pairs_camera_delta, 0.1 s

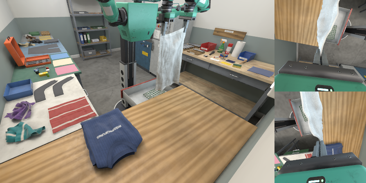R 172 -389 830, -4 82 58, 58 49 -65, 3. L 356 -462 941, -3 82 58, -58 -48 65, 3. Base. Camera 1555, 3 -82 -58

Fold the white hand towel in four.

R: position x=+0 y=+0 z=+0 rotation rx=+0.0 ry=-0.1 rz=+0.0 grip=-2 | L: position x=+0 y=+0 z=+0 grip=-3 | base forward=+0 left=+0 turn_left=+0.0
